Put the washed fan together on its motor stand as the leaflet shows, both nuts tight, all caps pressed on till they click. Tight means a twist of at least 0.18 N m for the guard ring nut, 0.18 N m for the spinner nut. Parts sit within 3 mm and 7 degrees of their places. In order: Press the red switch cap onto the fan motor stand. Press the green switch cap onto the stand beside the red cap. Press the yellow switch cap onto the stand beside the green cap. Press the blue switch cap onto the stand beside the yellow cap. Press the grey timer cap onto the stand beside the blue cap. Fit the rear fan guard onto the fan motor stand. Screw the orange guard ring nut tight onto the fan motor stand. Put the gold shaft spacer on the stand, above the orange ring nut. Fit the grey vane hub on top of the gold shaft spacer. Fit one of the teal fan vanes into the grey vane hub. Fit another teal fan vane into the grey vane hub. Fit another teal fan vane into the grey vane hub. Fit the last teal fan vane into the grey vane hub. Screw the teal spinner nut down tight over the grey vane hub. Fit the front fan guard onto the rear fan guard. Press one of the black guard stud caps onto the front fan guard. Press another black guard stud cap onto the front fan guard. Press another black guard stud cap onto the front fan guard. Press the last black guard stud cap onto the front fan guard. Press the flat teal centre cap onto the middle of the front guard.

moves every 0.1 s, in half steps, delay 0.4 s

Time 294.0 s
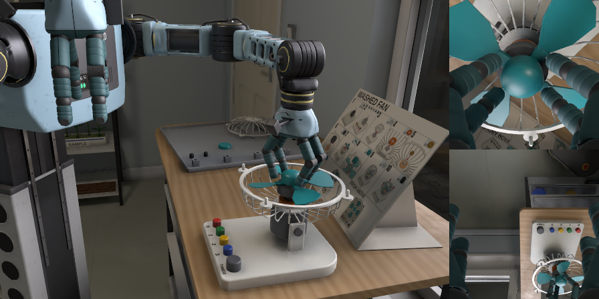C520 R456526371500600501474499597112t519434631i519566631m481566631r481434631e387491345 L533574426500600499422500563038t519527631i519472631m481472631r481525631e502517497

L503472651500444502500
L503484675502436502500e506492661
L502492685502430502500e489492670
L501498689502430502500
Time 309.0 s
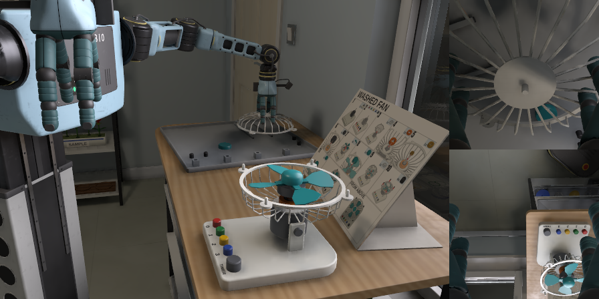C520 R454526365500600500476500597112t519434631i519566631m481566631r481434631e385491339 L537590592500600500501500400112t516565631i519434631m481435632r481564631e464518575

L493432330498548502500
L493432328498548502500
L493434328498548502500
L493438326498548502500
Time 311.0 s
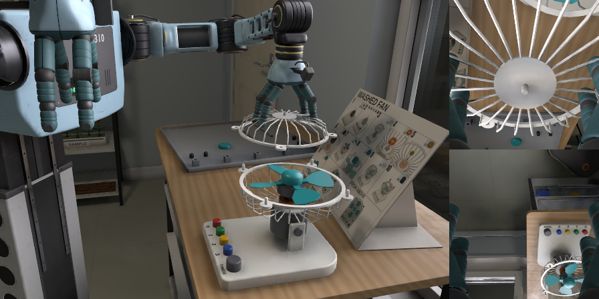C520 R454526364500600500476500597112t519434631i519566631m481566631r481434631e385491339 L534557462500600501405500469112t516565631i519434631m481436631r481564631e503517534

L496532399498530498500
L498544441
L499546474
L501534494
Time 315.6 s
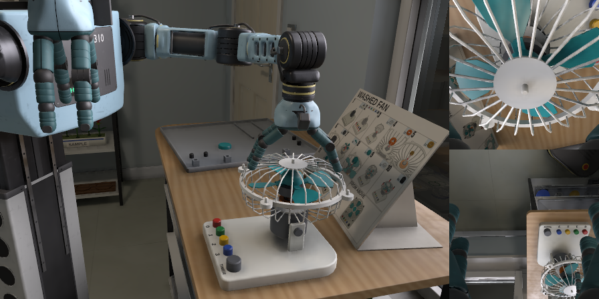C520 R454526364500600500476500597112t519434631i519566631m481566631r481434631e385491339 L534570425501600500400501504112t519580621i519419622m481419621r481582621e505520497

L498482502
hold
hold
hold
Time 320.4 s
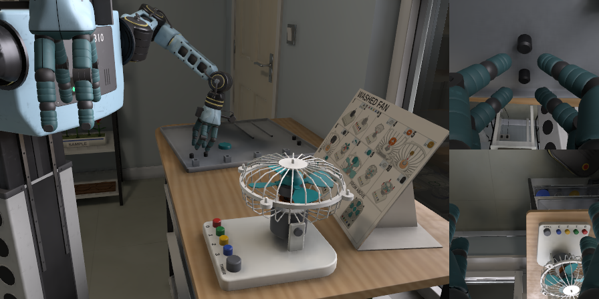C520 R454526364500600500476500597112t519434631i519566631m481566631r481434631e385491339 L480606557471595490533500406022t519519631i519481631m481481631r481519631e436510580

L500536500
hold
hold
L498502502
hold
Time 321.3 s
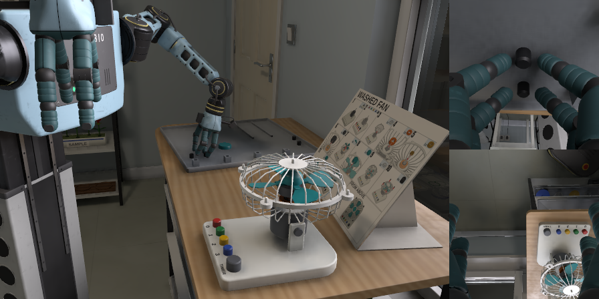C520 R454526364500600500476500597112t519434631i519566631m481566631r481434631e385491339 L480611556471595490533500406022t519519631i519481631m481481631r481519631e440511580

Lt500495500i500504500m500504500r500496500
Lt500495500i500504500m500504500r500496500
Lt500499500i500499500m500504500r500496500
Lm500504500r500496500
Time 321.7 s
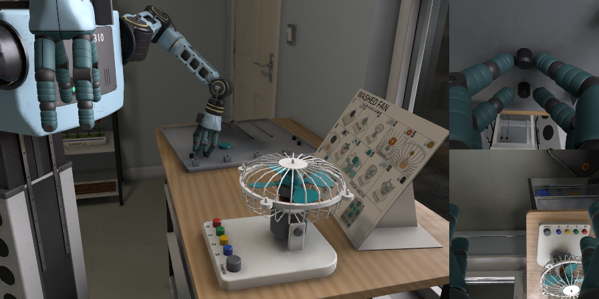C520 R454526364500600500476500597112t519434631i519566631m481566631r481434631e385491339 L481611557471595490533500406015t519515631i519484631m481484631r481516631e440511580

Lt500501499m500504500r500496500
Lm500504500r500496500
Lm500504500r500496500
Lm500504500r500496500
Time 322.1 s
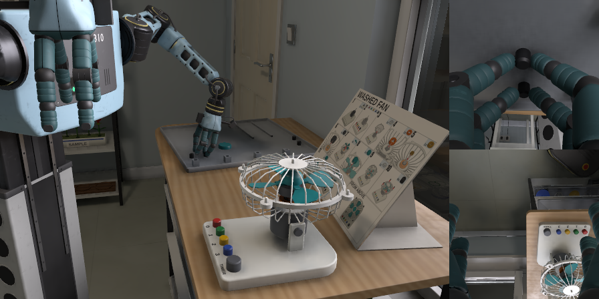C520 R454526364500600500476500597112t519434631i519566631m481566631r481434631e385491339 L481611557471595490533500406013t519513632i519484631m481488631r481512631e440511580

Lm500504500r500496500
Lt500497500i500504499m500503499r500497499
Lt500493498i500510497m500508496r500491496
Lt500496500i500505500m500503500r500497500
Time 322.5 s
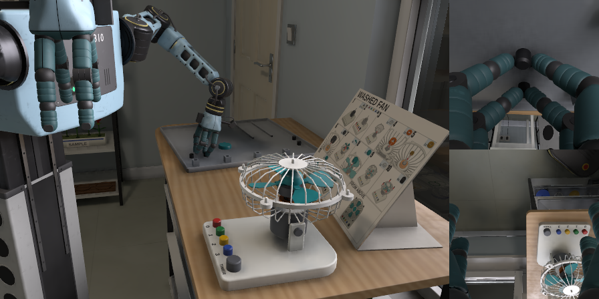C520 R454526364500600500476500597112t519434631i519566631m481566631r481434631e385491339 L481611557471595490533500406014t519514631i519483631m481492631r481508631e440511580

Lt500498499i500504499m500505498r500495498
Lt500495497i500509496m500510495r500490495
Lt500492496i500514494m500515492r500485492
hold
Lt500492497
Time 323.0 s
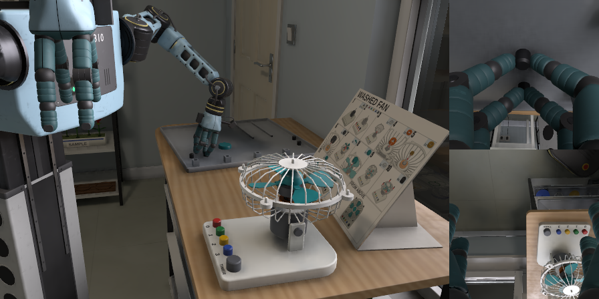C520 R454526364500600500476500597112t519434631i519566631m481566631r481434631e385491339 L481611557471595490533500406011t519512631i519485631m481494631r481506631e440511580

hold
hold
hold
hold
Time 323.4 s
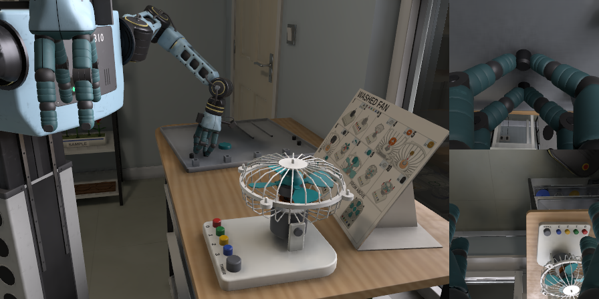C520 R454526364500600500476500597112t519434631i519566631m481566631r481434631e385491339 L481611557471595490533500406010t519512630i519486631m481494631r481505631e440511580

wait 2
L500480496
L505458486500502500500e482496500
L518436460500508500500e488500501
L531424429500514500500
L544418400500520500500
L552414381500524500500
L557412369500526500500
L558412365500528502500
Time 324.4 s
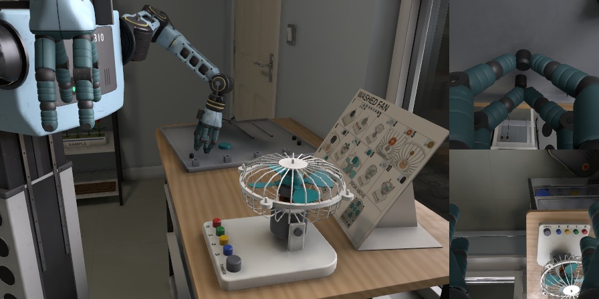C520 R454526365500600500476500597112t519434631i519566631m481566631r481434631e385491339 L482607555471595490532500405010t519512630i519486631m481494631r481505631e438511580

L556416361500528502500
L554418357498528502500
L551422352498530500500
L547426348498530500500
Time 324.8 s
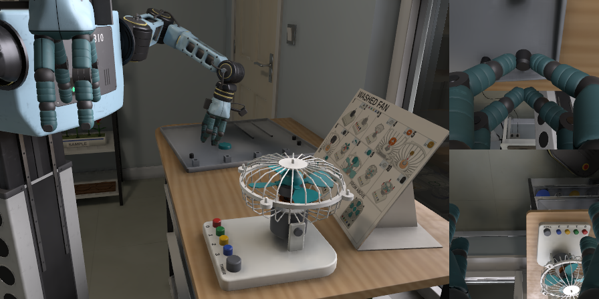C520 R454526364500600500476500597112t519434631i519566631m481566631r481434631e385491339 L489594539470595494521500402009t519512630i519486631m481494631r481505631e445513580

L542434343498530500500
L534440339498530500500e643510396
L528448336498530500500e635504377
L520454335500532500500
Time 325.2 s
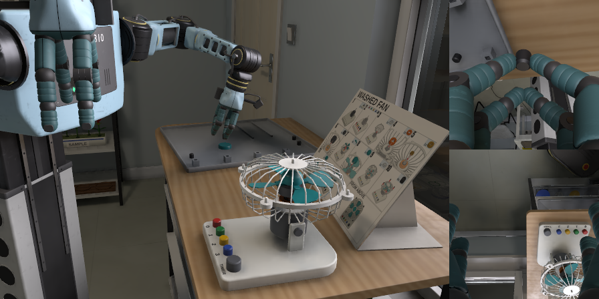C520 R454526364500600500476500597112t519434631i519566631m481566631r481434631e385491339 L498582518469595499506501400009t519512630i519486631m481494631r481505631e464518575

L515462333500532500500
L507470330498532500500
L503476327498532498500
L501482329498532498500
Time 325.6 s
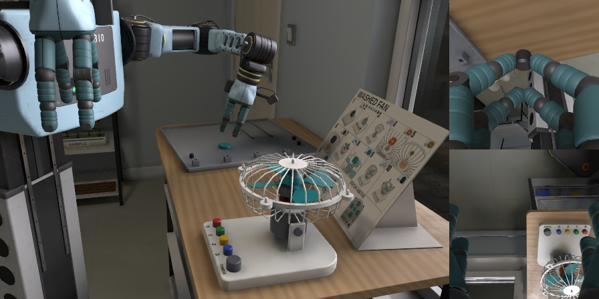C520 R454526364500600500476500597112t519434631i519566631m481566631r481434631e385491339 L504573495469595503490500400009t519512630i519486631m481494631r481505631e486521561

L500486339498530498500
L498492357498526498500
L497504391498520500500
L497514427
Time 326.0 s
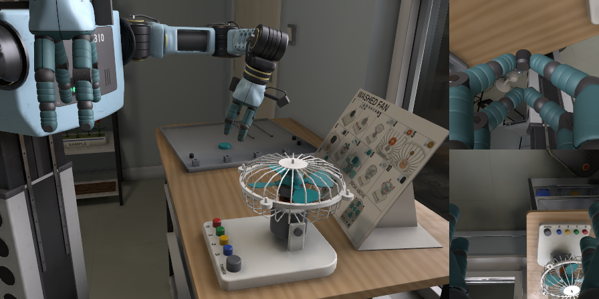C520 R454526364500600500476500597112t519434631i519566631m481566631r481434631e385491339 L506567469469595509474501403009t519512630i519486631m481494631r481505631e502521538

L498516462
hold
L498504496498502498500
hold
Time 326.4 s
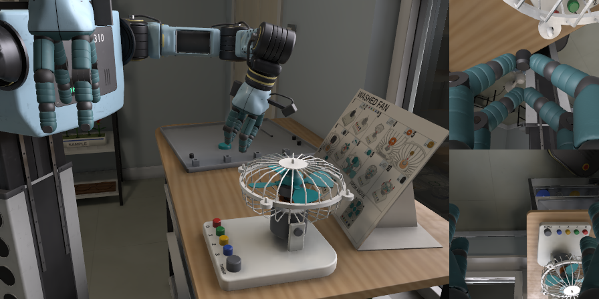C520 R454526364500600500476500597112t519434631i519566631m481566631r481434631e385491339 L507566447471595514460501408009t519512630i519486631m481494631r481505631e507520514

hold
hold
L500500502498500500500
L500500504
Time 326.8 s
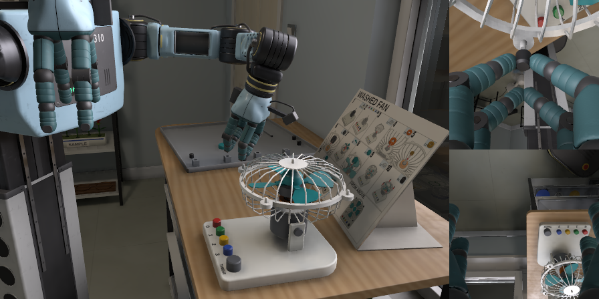C520 R454526364500600500476500597112t519434631i519566631m481566631r481434631e385491339 L507568442472595514458501409009t519512630i519486631m481494631r481505631e507521509

L500504504500500500500
L500508502504500498500
L500512502
L500512500504500498500
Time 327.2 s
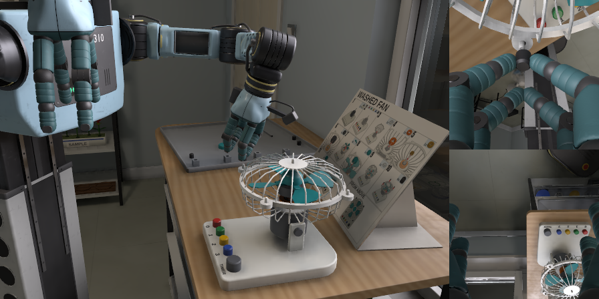C520 R454526364500600500476500597112t519434631i519566631m481566631r481434631e385491339 L507568441472595514457500410009t519512630i519486631m481494631r481505631e507521509

L498514502
L498514502
L498514504
hold
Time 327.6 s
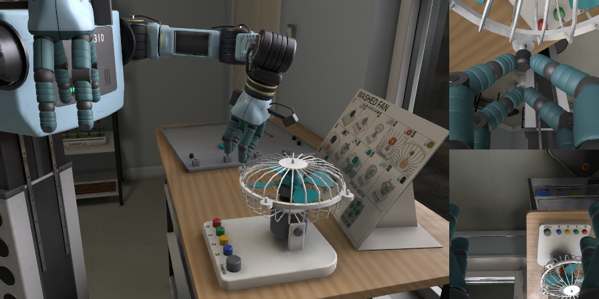C520 R454526364500600500476500597112t519434631i519566631m481566631r481434631e385491339 L507569441473595515457502410009t519512630i519486631m481494631r481505631e507521508

hold
hold
hold
hold
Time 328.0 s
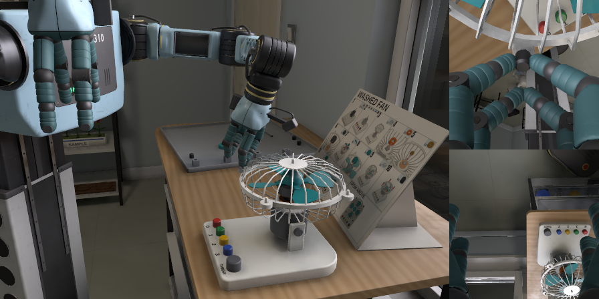C520 R454526364500600500476500597112t519434631i519566631m481566631r481434631e385491339 L507571441473595516457503410009t519512630i519486631m481494631r481505631e507522508

hold
hold
L498498504
Li500514494
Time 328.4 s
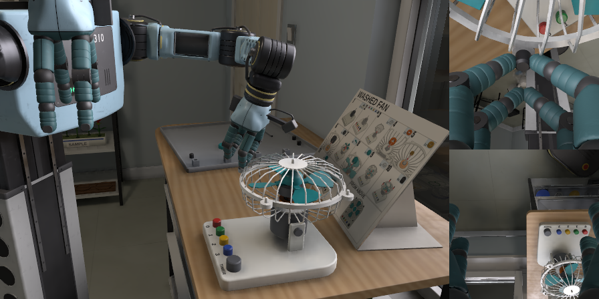C520 R454526364500600500476500597112t519434631i519566631m481566631r481434631e385491339 L507572441473595516457503410009t519512630i519486631m481494631r481505631e507522508

hold
L500500504
hold
hold
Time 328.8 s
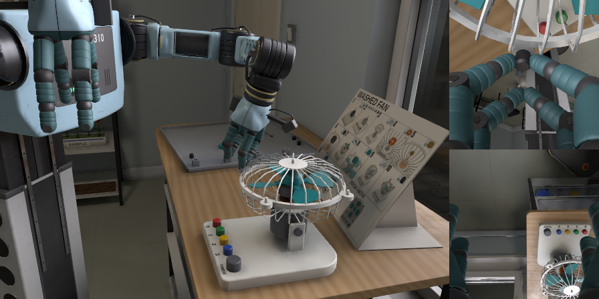C520 R454526364500600500476500597112t519434631i519566631m481566631r481434631e385491339 L507572442473595516457503410009t519512630i519486631m481494631r481505631e507522508

hold
Lt500486493i500524487m500524485r500476485
L498504502t500477487i500536476m500535473r500464472
L498508502t500474485i500539472m500538468r500462468
L498512502r500462468
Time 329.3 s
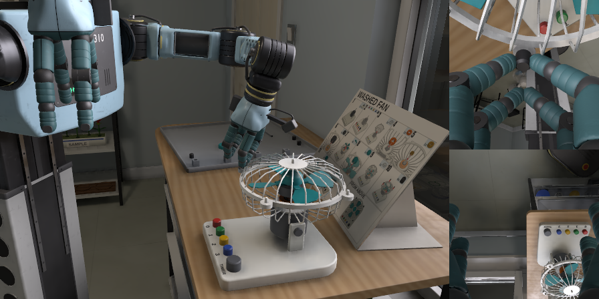C520 R454526364500600500476500597112t519434631i519566631m481566631r481434631e385491339 L507572442473595516457503410009t519512630i519486630m481494631r481505631e507522508

L498514504m500538468
L498518504
hold
L498514504
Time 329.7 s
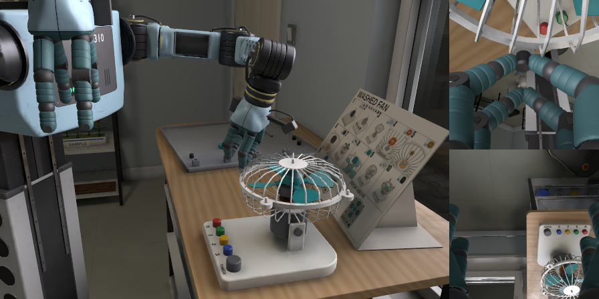C520 R454526364500600500476500597112t519434631i519566631m481566631r481434631e385491339 L507572442473595516457503410007t519511629i519487630m481495630r481504630e507523508

L498502504
L498492504
L498490504
hold
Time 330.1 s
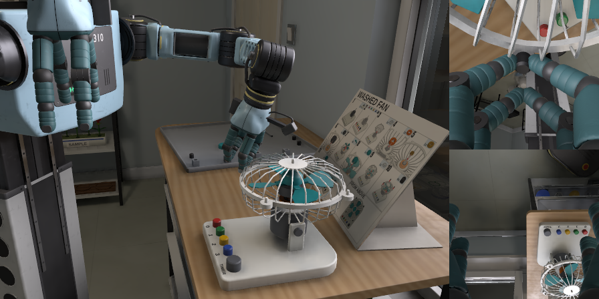C520 R454526364500600500476500597112t519434631i519566631m481566631r481434631e385491339 L507573442474595515457503410007t519510629i519487630m481495630r481504630e507523508

hold
hold
Lt500481490i500531481m500531478r500469478
Lt500493497i500511495m500512494r500488494
Lt500501500i500499500m500499500r500501500
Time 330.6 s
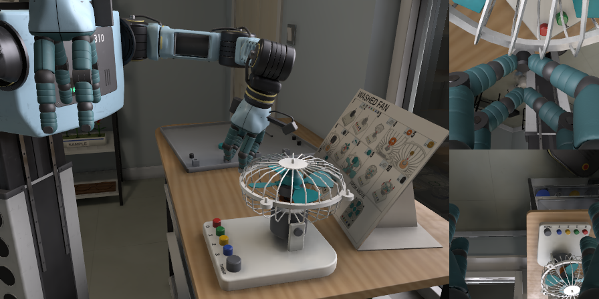C520 R454526364500600500476499597112t519434631i519566631m481566631r481434631e385491339 L507573442473595516457503410007t519510629i519487630m481495630r481504630e507523508

Lt500503500i500497500m500497500r500503500
Lt500504500i500496500m500495500r500505500
Lt500508500i500492500m500489500r500512500
Lt499508501m500489500
Lt499503501i500497500r500509500
L500496502i500501501
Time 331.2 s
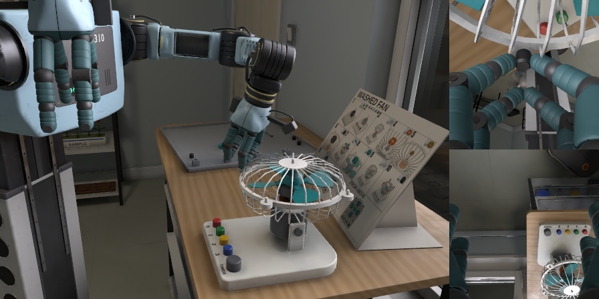C520 R454526364500600500476500597112t519434631i519566631m481566631r481434631e385491339 L507572442473595516457503410012t519513630i519485630m481493631r481507631e507523508

L500476504e502480498
Re502496502 L501454508500496500500e502464504
L509444527500478500500i500501500e501456528
L519448554500456502500e500464560
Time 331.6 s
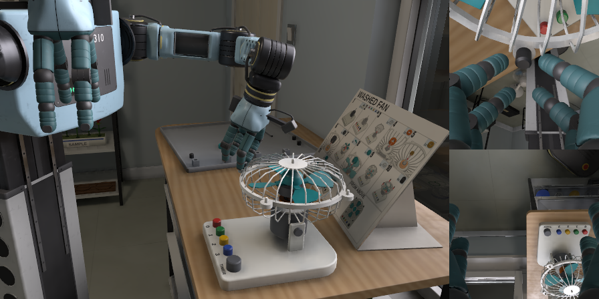C520 R454526364500600500476500597112t519434631i519566631m481566631r481434631e385491339 L507572442473595516457503410026t519521631i519478630m481483631r481517631e507523508

Re500492500 L533466590500426504500t500501500e493478606
L548480619500402504500
L558494640499386506500
L563502651499378506500
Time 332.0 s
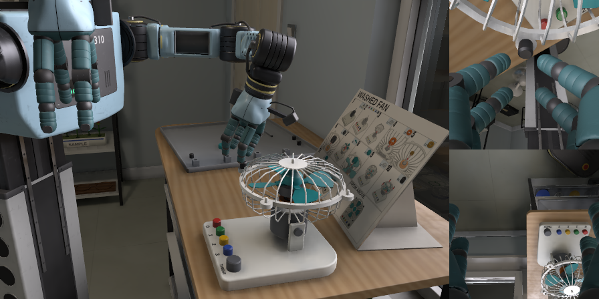C520 R454526364500600500476500597112t519434631i519566631m481566631r481434631e385491339 L507567442473595515459503409023t518519631i519480631m481481631r481519631e507519509

L567508653499374506500
L567510655497372506500
L569510656497372506500
L571512658496372504500
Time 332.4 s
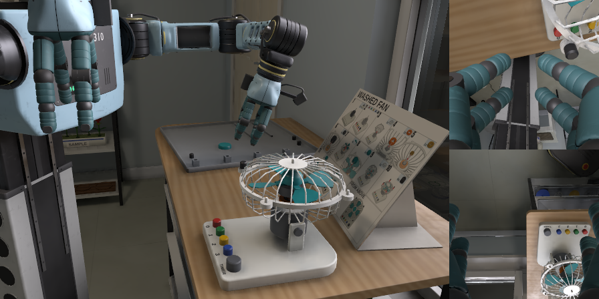C520 R454526364500600501476499597112t519434631i519566631m481566631r481434631e385491339 L513563457468595501502502400023t518520631i519481631m481481631r481519631e505516528

L572516660496374504500
L574522662496374502500
L574528662496374502500
L572536664496374500500
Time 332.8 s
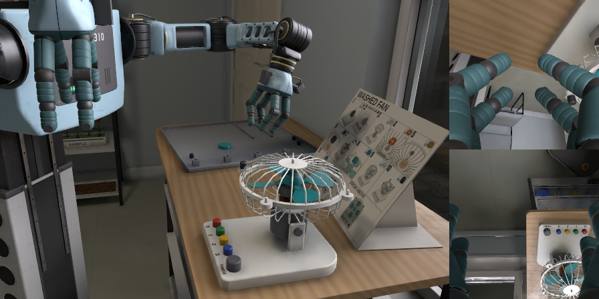C520 R454526364500600501476499597112t519434631i519566631m481566631r481434631e385491339 L524564479472593478563501423023t518520631i519481631m481481631r481519631e494518552

L570544664496376498500
L568550664496378498500
L568558662498380496500
L566564661498382496500
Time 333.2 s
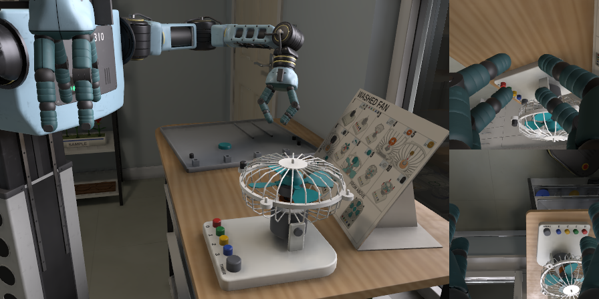C520 R454526364500600500476500597112t519434631i519566631m481566631r481434631e385491339 L536567503490592462598502479023t518520631i519481631m481481631r481519631e479518567

L564568661499382494500
L562570661499382494500
L560570661499382494500
L558572661501382494500
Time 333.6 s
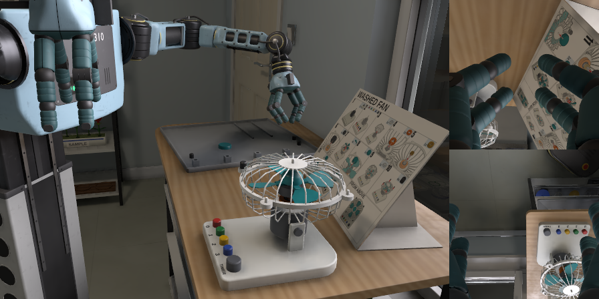C520 R454526364500600500476500597112t519434631i519566631m481566631r481434631e385491339 L548575527516591462591502542023t518520631i519481631m481481631r481519631e467518574

L558572661503382494500
L557572656503384494500
L552570648505390492500
L545566631505400494500
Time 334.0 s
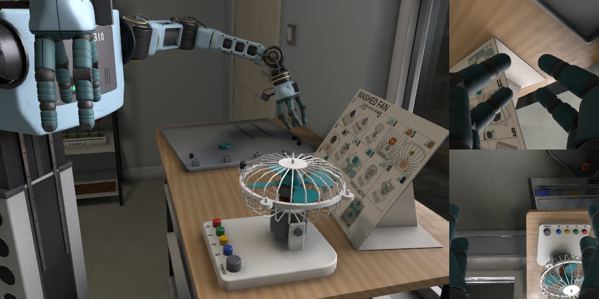C520 R454526364500600500476500597112t519434631i519566631m481566631r481434631e385490339 L559585552536590477549502587023t518520631i519481631m481481631r481519631e465518575

L534560600505422494500
L523550569504446496500e557532457
L513534535504470496500e537520472
Le524506482
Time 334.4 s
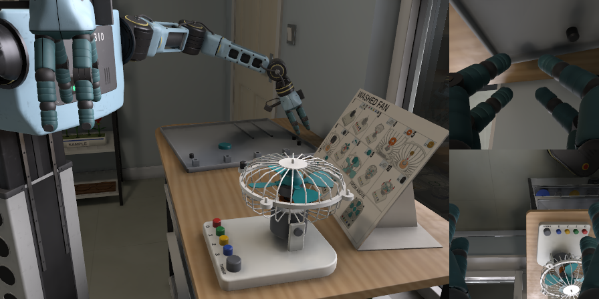C520 R454526365500600500476500597112t519434631i519566631m481566631r481434631e385490339 L568596577544590503491502600023t518520631i519481631m481481631r481519631e471521572

hold
L500500498502498500500
hold
hold
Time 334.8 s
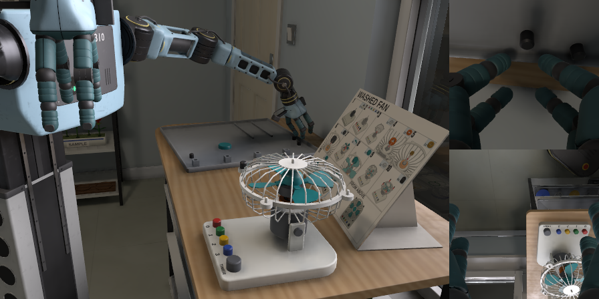C520 R454526365500600500476500597112t519434631i519566631m481566631r481434631e385491339 L572605591542589519457501590023t518520631i519481631m481481631r481519631e480526566

hold
hold
hold
L496498498
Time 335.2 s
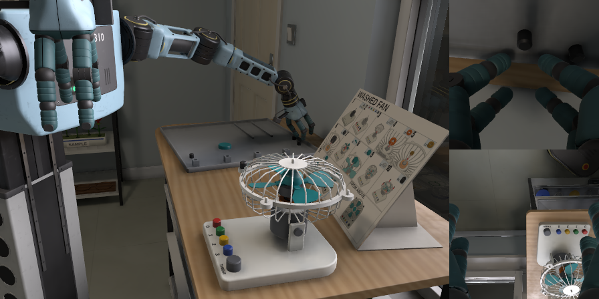C520 R454526365500600500476500597112t519434631i519566631m481566631r481434631e385491339 L573606592542588521455500589023t518520631i519481631m481481631r481519631e481526565

L496498496
hold
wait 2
L496516500
L494532501
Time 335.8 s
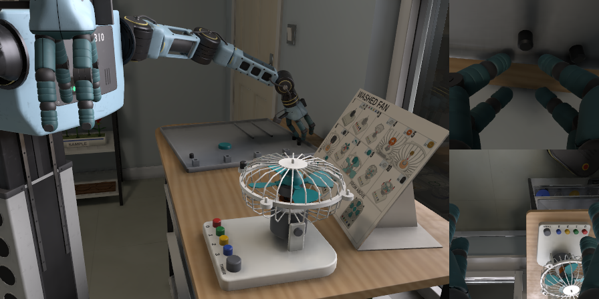C520 R454526365500600500476500597112t519434631i519566631m481566631r481434631e385491339 L573606591542588521455500589023t518520631i519481631m481481631r481519631e481526565

L492534501
hold
hold
hold
hold
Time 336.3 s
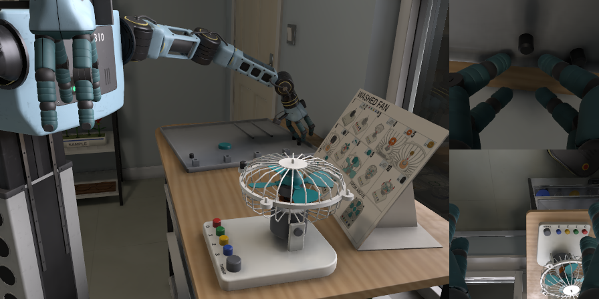C520 R454526365500600500476500597112t519434631i519566631m481566631r481434631e385491339 L573608591542588521455500589023t518520631i519481631m481481631r481519631e481527564

Lt500496500i500505500m500504500r500495500
L498500498
Lt500496500i500505500m500504500r500495500
Lt500496500i500505500m500504500r500495500
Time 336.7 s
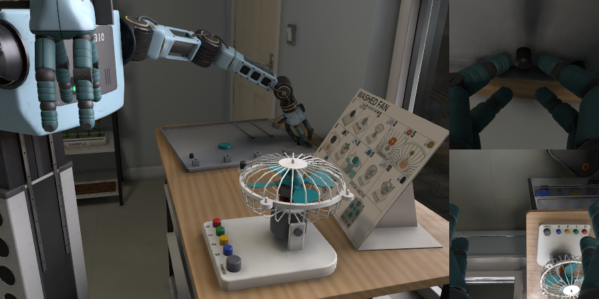C520 R454526365500600500476500597112t519434631i519566631m481566631r481434631e385491339 L572611592542588521455500589023t518520631i519481631m481481631r481519631e482528564

Lt500496500i500505500m500504500r500495500
Lt500495500i500505500m500504500r500495500
Lt500501500i500500499m500504500r500495500
Li500500499m500504500r500495500
